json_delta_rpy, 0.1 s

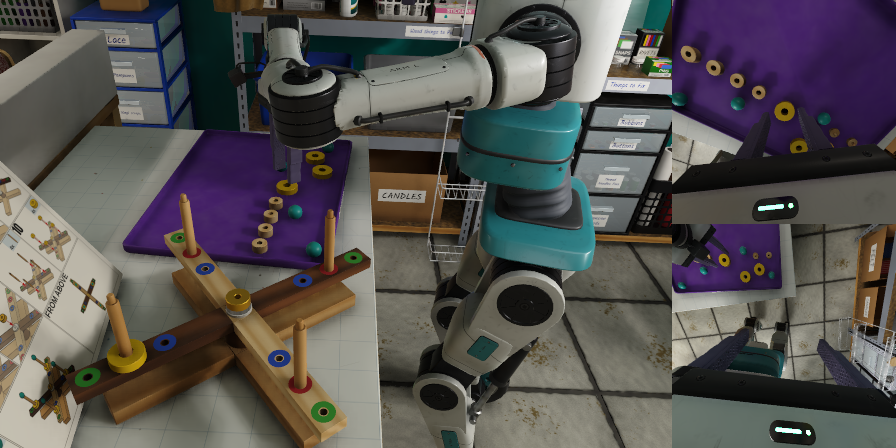R 278 -128 347, 0 0 -100, 0 -100 0, 128. L 450 136 53, -1 1 -100, 75 -66 -1, 52. Base. Camera 102 991 568, 22 -79 -57, -96 -29 3

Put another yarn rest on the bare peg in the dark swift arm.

{"left": {"position": {"x": 0.3, "y": -0.1, "z": -1.0}}}
